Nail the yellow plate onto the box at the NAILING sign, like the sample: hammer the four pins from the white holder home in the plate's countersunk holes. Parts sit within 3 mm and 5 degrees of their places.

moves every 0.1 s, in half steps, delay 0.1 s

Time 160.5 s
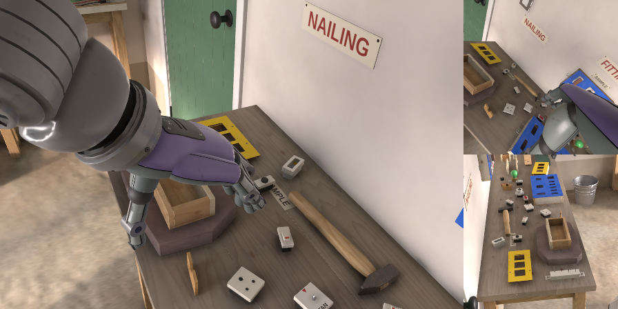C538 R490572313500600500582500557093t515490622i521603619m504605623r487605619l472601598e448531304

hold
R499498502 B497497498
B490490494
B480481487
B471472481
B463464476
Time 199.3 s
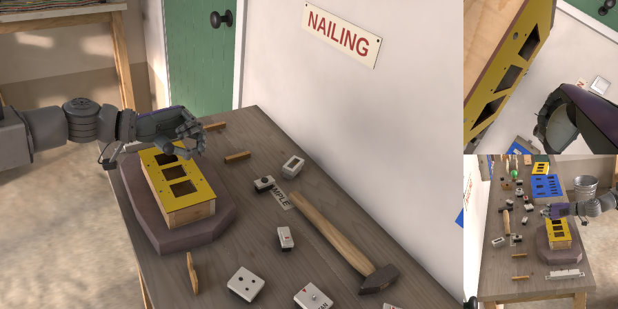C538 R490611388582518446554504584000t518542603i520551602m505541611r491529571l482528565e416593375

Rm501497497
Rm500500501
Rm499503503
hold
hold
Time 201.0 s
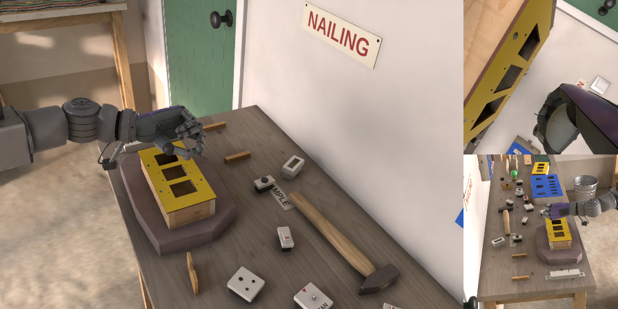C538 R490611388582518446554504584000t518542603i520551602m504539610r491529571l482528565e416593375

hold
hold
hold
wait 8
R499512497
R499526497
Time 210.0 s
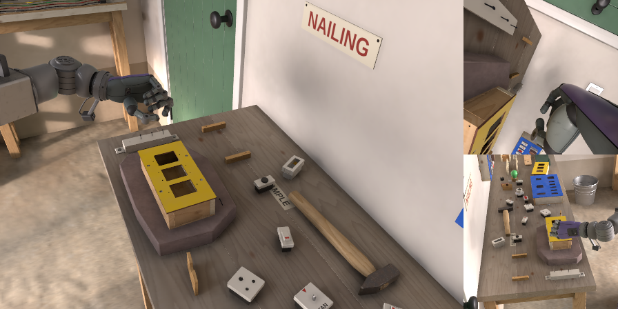C538 R464612421567526430572499569000t517536604i519561604m506536587r492531578l482533570e400593411

R444534574506516502500
R451554564504512501500
R458564554503510502500
R463570545503508502500
R468564541503506502500
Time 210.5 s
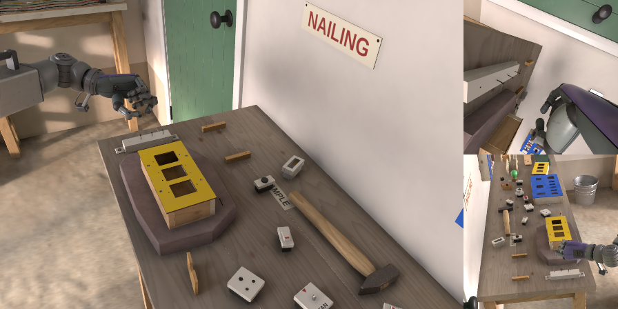C538 R451624438558530424580497560000t517536604i519561604m506536587r492531578l482533570e391600433

R475550531502504501500
R484532521502504501500
R493516507
hold
hold
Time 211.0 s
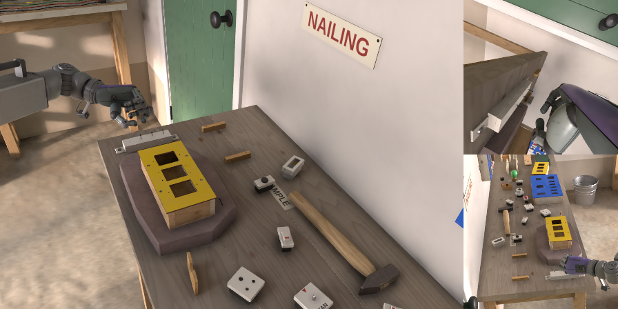C538 R447634444555531423582497557000t517536604i519561604m506536587r492531578l482533570e388610442

hold
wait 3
R498504499
R498514499
R501528498
R501536498
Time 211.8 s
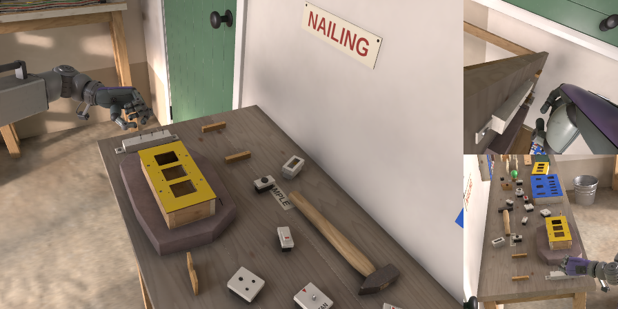C538 R447635444555531423582497558000t517536604i519561604m506536587r492531578l482533570e388611443

R499534497
R499526497
R499514497
R501510498
hold
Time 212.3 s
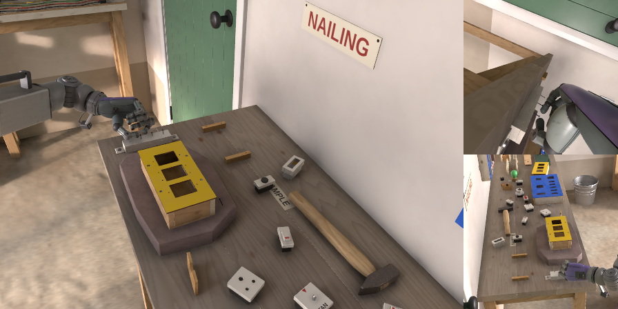C538 R447642444555531423582497558000t517536604i519561604m506536587r492531578l482533570e388617443

hold
R499498497
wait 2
R498500499
R498504499
R499508497e499510502
hold
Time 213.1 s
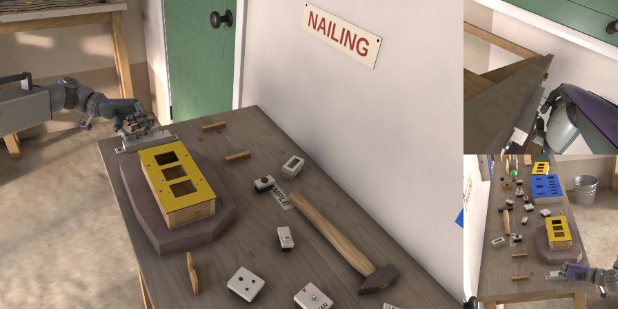C538 R447644444555531423582497558000t517536604i519561604m506536587r492531578l482533570e388619443

hold
hold
hold
Ri499501501
Rt500504500i500498500
Rt500505500i500497500
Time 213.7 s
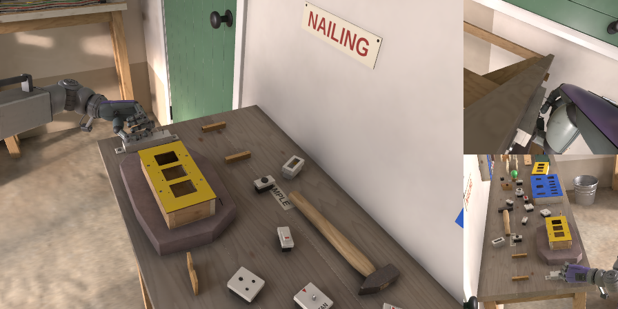C538 R447644444555531423582497558000t517536604i518562604m506536587r492531578l482533570e388620443

Ri500496499
Ri500496499
Ri501496499
Ri501496499
Rt500501500
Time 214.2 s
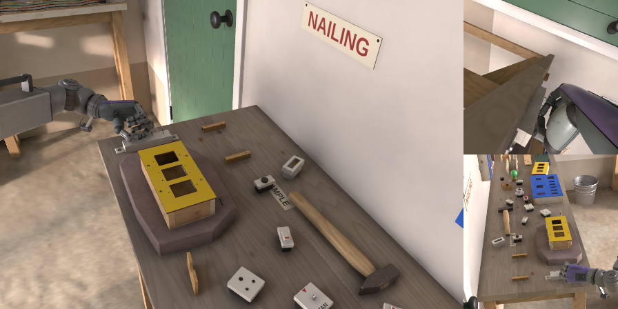C538 R447644444555531423582497558000t517541604i519556603m506536587r492531578l482533570e388620443

Rt500502500i500498499
hold
Rt500502500i500498500
Rt500502500
Rt500499498i500498499
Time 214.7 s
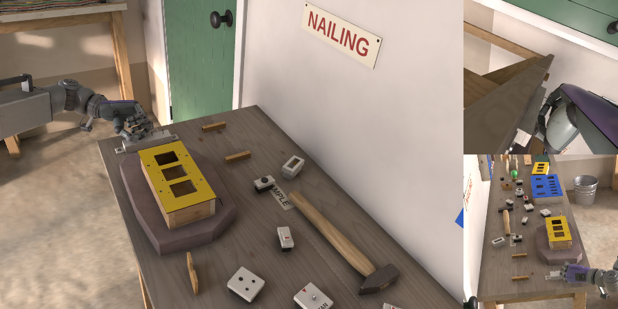C538 R447644444555531423582497558000t517542604i520553603m506536587r492531578l482533570e388620443

Rt501501497i501497498m500499497r500499497l501499498
Rm500498496r500499496l501499496
Rt501502499m500498496r500499496
Ri500497498m500498496r500499496l501499496
Rt500503499m500498496r500499496l501500496
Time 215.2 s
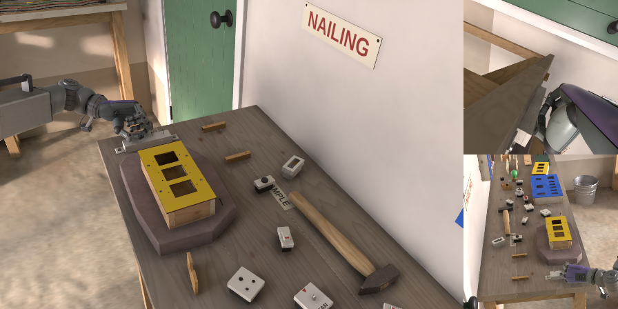C538 R447644444555531423582497558000t518542602i520552602m506534583r492530574l482532566e388620443

Rt500502499m500499496r500499496l501500496
Rr500500496l501500498
Rm500500498
Rm500500498
R499496497
R499488497e499490502
R501478498e499482502
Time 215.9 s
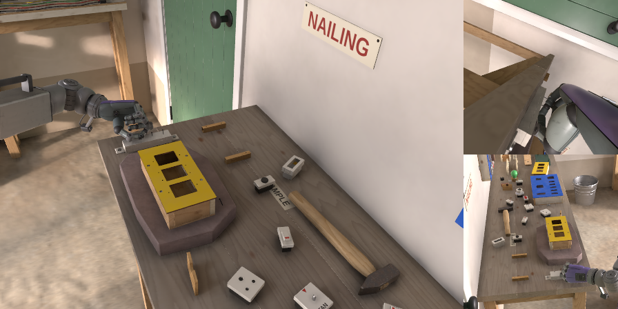C538 R447644444555531423582497558000t518543602i520552602m507533577r492529570l483531562e388620443

R501476498e501478503
hold
R498494499
hold
hold
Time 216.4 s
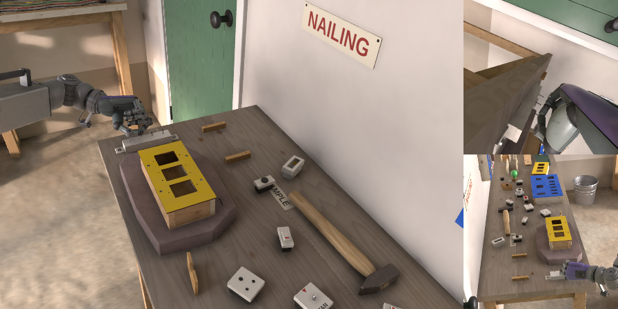C538 R447641444555531423582497558000t518543603i520552602m507533577r492529570l483531562e388616443

hold
Rm499498500
Rm499501504
hold
Rm500502504
Rm500502504
Rm500502504
Rm500502504
Rm500502504
Rm500502504
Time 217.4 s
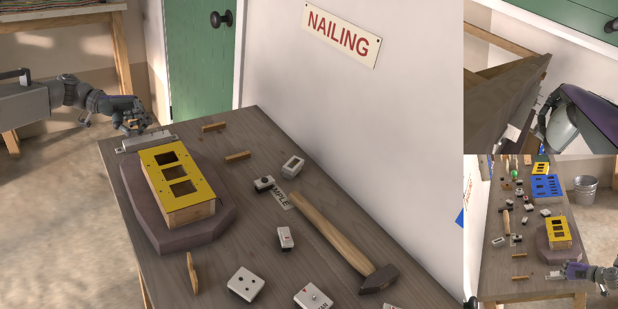C538 R447641444555531423582497558000t518543603i520552602m506535584r492529570l483531562e388616443

hold
hold
R499486497m499504507
R499472497
R499446497m499505507
R499426497m500505507
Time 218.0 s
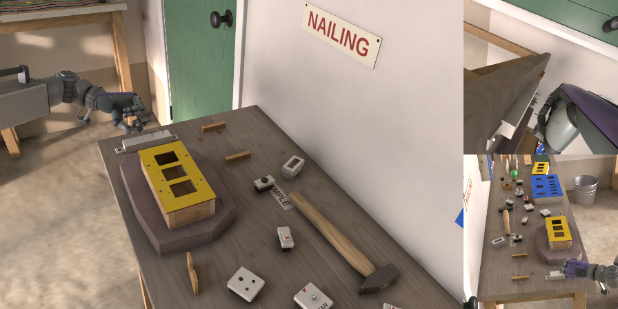C538 R447638444555531423582497558000t518543603i520552602m505539592r492529570l483531562e388614443

R499410497m500505507
R502408497m500506506
R509410487498498499500
R518418473498496499500
R534442453497490498500
